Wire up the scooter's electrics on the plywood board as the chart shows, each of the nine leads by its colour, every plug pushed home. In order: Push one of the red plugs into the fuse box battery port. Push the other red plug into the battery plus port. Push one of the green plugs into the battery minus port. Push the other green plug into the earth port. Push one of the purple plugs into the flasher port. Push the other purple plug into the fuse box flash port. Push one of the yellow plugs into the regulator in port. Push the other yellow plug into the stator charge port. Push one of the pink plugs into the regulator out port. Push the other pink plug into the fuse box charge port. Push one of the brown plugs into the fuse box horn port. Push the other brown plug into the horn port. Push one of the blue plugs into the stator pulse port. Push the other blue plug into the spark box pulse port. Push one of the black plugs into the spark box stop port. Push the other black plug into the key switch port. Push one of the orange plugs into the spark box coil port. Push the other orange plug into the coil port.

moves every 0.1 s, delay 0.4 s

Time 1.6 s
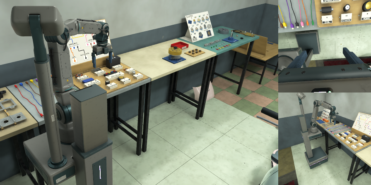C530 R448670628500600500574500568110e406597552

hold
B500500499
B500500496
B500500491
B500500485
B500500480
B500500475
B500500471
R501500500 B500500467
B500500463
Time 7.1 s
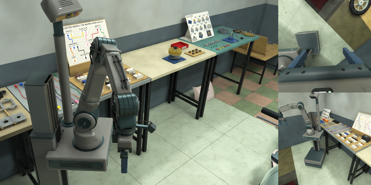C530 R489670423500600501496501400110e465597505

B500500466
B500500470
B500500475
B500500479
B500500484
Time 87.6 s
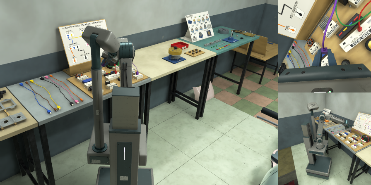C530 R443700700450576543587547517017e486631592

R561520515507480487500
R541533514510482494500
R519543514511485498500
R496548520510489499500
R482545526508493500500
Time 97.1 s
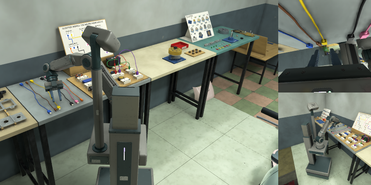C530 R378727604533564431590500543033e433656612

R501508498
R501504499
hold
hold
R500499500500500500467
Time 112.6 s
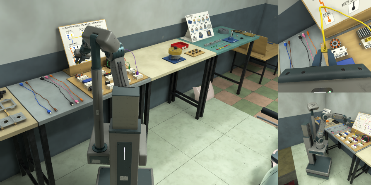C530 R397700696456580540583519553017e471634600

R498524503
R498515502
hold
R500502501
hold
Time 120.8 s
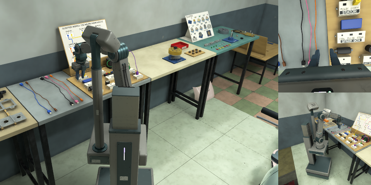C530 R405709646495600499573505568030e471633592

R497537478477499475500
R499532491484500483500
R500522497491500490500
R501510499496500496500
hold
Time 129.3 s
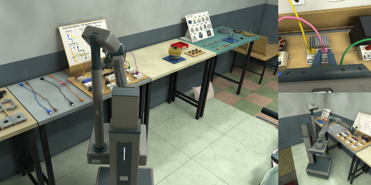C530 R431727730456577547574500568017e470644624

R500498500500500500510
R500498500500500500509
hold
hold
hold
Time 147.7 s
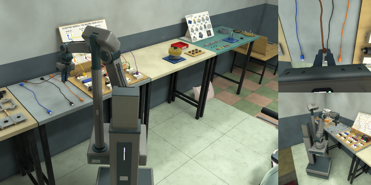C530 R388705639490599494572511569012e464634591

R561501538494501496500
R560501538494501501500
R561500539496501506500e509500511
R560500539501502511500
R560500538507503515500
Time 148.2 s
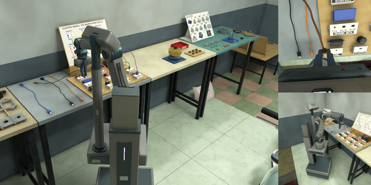C530 R418705660507599490574501567012e467634596

R559501537517504519500
R557502537526503522500
R552505536532502521500
R545509535533502517500
R531518530529502512500
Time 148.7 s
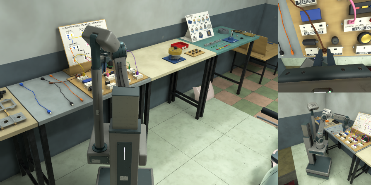C530 R448706680485599496575514565012e477633598

R515526526523501508500
R495530528515501505500
R480529531508501502500
R473521531503500501500
R474512527
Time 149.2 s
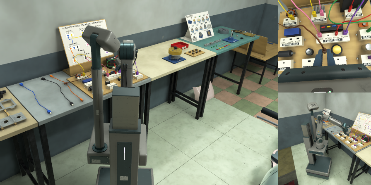C530 R466713697458581542574503568012e487631592

R482505519
R488502512
R494500505
hold
R499500500
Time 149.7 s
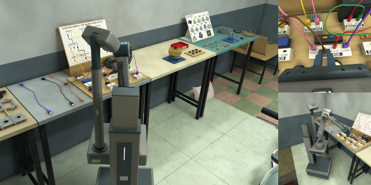C530 R456722711457577547574500568012e478634606

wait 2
R500502500
R500503500501500499500
R501505500
R500505500
R500506500
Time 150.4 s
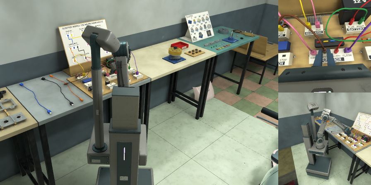C530 R454722712456576547574500568012e477635607

R500505500
R500504500e496501502
R500504500e495502502
hold
R500503500
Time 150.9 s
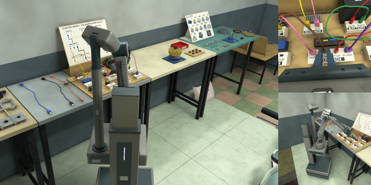C530 R454725712457576548574499567012e477635608

hold
hold
R500506500
R500508500
R500510500
R500511500
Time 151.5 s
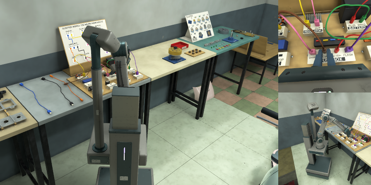C530 R454725712457576549574499567012e476636608

R500511500
R500509500
R500505500
R500502500
R500499500
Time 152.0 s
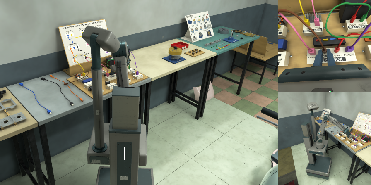C530 R454727712456575549574499568012e476636609

R500498500
R500497500
hold
hold
R500500500500500500500
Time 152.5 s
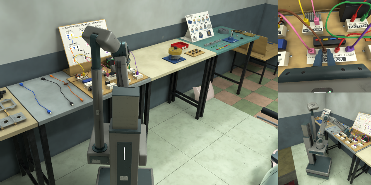C530 R454727712457576548574499567012e476636609

hold
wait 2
R500500500500500500514
hold
hold
R500500499
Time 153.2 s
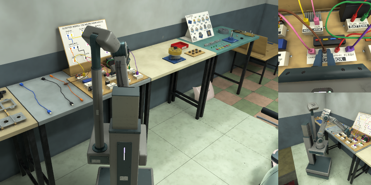C530 R454727712457577548574499568012e476636609

hold
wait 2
R504492496
R508482491500501501500
R512464487499503502500
R512450485496506503500
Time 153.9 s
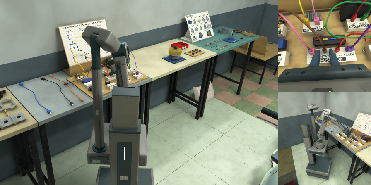C530 R454727712457577548574499568026e476636609

R509439489494511505500
R502437493494515508500
R487446494494517511500
R472460492495517514500
R453478488494518519500
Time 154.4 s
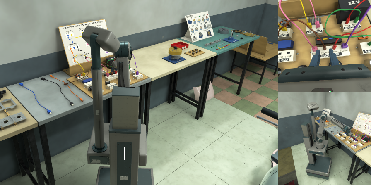C530 R459711707458577548578503563026e483632596

R439493485491519525500
R434506483484518529500
R435513484477516529500
R439516485472514528500
R441516485470512526500
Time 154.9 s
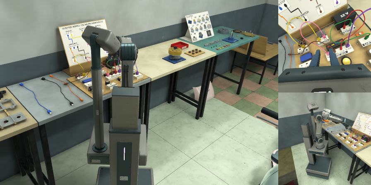C530 R446690702455572552589530536026e489630586

R444516485468510524500
R445515486465509520500
R449514487462509514500e465511528
R453514488461509507500
R455515489460509502500
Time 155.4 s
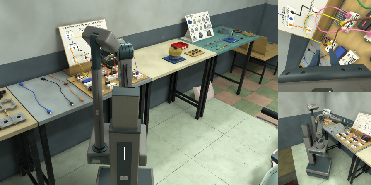C530 R415697693435567535568572488026e479632594

R456518489460510498500
R456523489460512495500
R456528488463513493500
R466533492470512494500
R479535494478510496500
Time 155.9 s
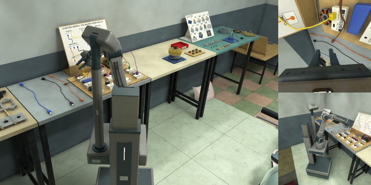C530 R390704686428570500552553433026e461639608

R492529498487508498500
R498519499493505499500
R500509500
hold
hold
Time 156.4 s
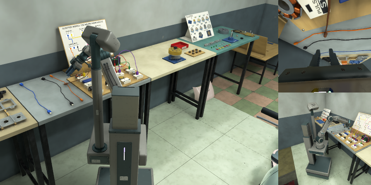C530 R374720681434571475539504408026e447650620

hold
R498505499501502497500e494501495
R496512498501505494500
R494517497502507491500
R495519499503507490500
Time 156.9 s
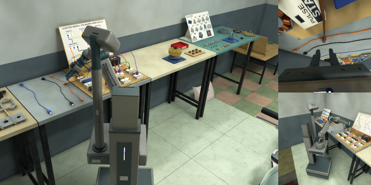C530 R374723681434571475536500407026e446651620

R496518499503505493500
R496515499
R498509499
R499506500
hold
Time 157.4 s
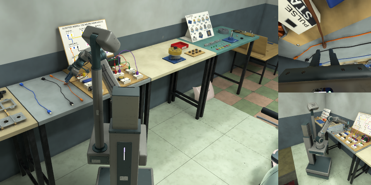C530 R371731680442580483527500404026e441652616

R500501500
hold
R500500499500500500474
R500500500
hold
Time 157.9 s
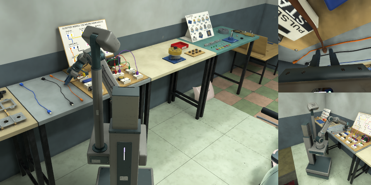C530 R370734680442580484527500404026e441653617

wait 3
R504492500502499500500
R508483501505497501500
R516466501512492502500
R523453502518488503500
R532443502525484501500
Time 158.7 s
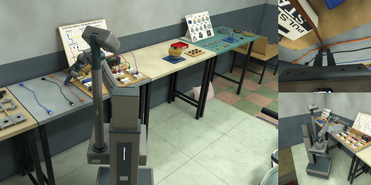C530 R370734680442580484527500404012e441652616

R540443503527482498500
R548449504526479493500
R555457504523478487500e528484478
R562469505518475482500
R566479505514473479500
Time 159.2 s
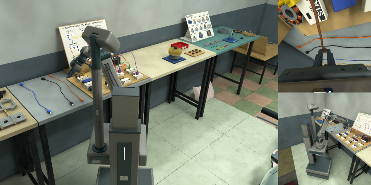C530 R381713681441581497544529415012e456640606

R570489507510471479500
R571495506507470481500
R572499506504468485500
R572501507503467489500
R573501506504468495500
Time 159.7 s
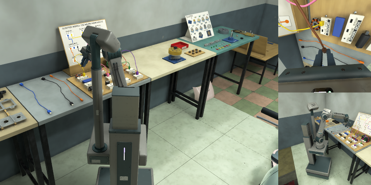C530 R411696684461592506581538455012e468635600

R572501506508469500500
R570504506517472504500
R566508507526475507500
R560515506532478506500
R552523507535481504500
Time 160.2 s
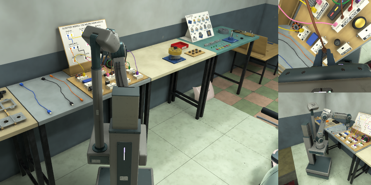C530 R447695689476597499597524510012e476634602

R535534508533484501500
R522542508529487499500
R510543508519492498500
R503539506510496498500
R498528504
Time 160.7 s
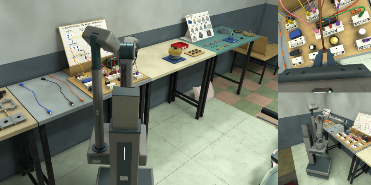C530 R477703693460586532581516557012e490631589

R497519502
R499508501
R499503501
hold
R499500500
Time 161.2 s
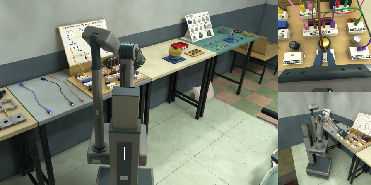C530 R480721696457577547574500567012e488631595

hold
hold
hold
hold
hold
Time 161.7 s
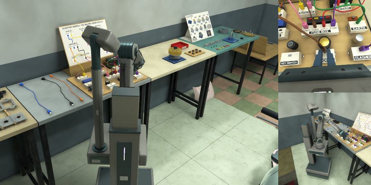C530 R480722696457577547574500567012e488632595

hold
hold
hold
R501502500
R501503500501500500500
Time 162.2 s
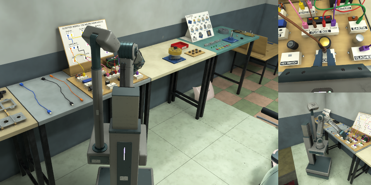C530 R480722696457577547574500567012e487632595

R500505500
R500505500
R500505500
R500505500
R500504500
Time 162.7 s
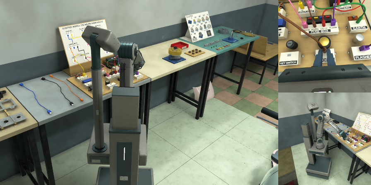C530 R480723696457577548574500567012e487632596

R500505501
hold
hold
hold
R500506501e494502505
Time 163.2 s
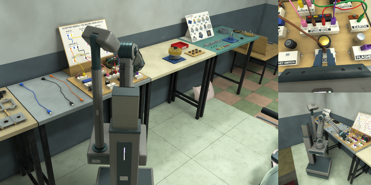C530 R480725696457576548574500567012e487632597

R500509501
R500511501
R500511501
R500510501
hold
R500505501
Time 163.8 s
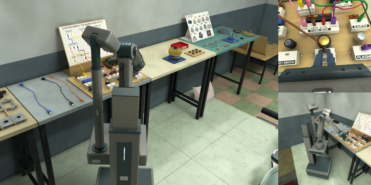C530 R480726696456576549574499567012e486632598

R500502501
R500500501
R500499501
R500498501
hold
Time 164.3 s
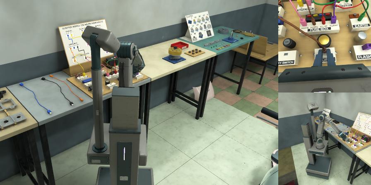C530 R480727696456576549574500567012e485632598

hold
R500500500500500500500
hold
hold
hold
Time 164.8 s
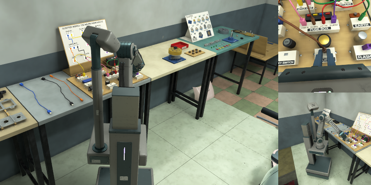C530 R480727696457577547574500567012e485632598

R500500500500500500514
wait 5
R504492496
R508483491
R512471486
R511465483499500499504
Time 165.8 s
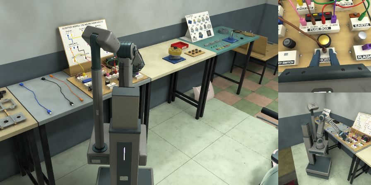C530 R480727696457577547574500567026e485632598

R500468481497500497500
R484476479495500496500
R463486471492500494500
R450492461490500492500
R443496455488500490500
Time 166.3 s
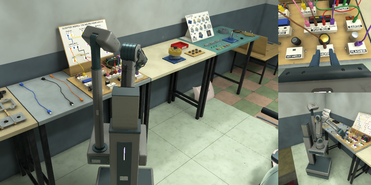C530 R484713689459578546574499567030e493630584

R442498455486500489500
R441500455485500488500
R441500454484500487500
R441501453483500487500
R441501453482500486500
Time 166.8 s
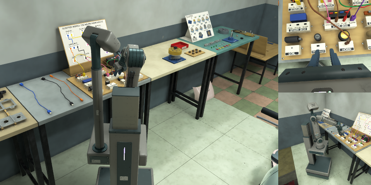C530 R461709670472591532574499567030e498631569

R440501453482500486500
R440501453481499486500
R440501453481500486500
R440501453481500486500
R440502453482500486500
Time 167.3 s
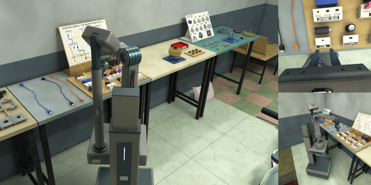C530 R432709645496600506574499567030e490630576

R441502453482500486500
R441501452482500486500
R440501452483500487500e438527528
R440504452484500488500
R442508453485500489500
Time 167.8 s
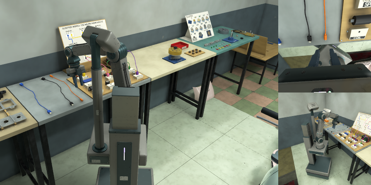C530 R404709621522595477574499568030e467634596

R447516458487500490500
R454524463489501492500
R468533474491501494500
R482537486493501495500
R493531495495500497500
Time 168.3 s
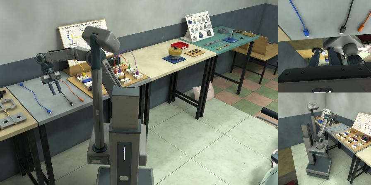C530 R376712597542579456573499568030e436651605

R498521499497500499500
R500510500
R501504501
hold
hold
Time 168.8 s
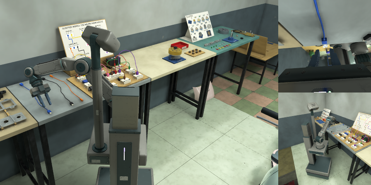C530 R367726589549570448573500568030e423663608

hold
R501506499497501498500
R503512497495501496500
R504516497494500495500
R504514496496500497500
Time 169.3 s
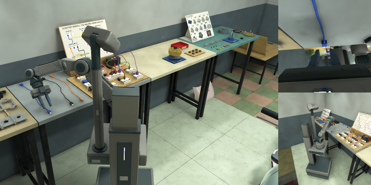C530 R367727589548571448573500568030e423663608

R503511497
R502507498499500500500
hold
hold
hold
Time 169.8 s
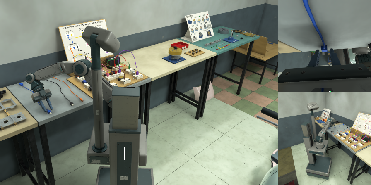C530 R368734588551564443574501567030e421667610

R500499500500500500470
hold
hold
hold
hold
hold
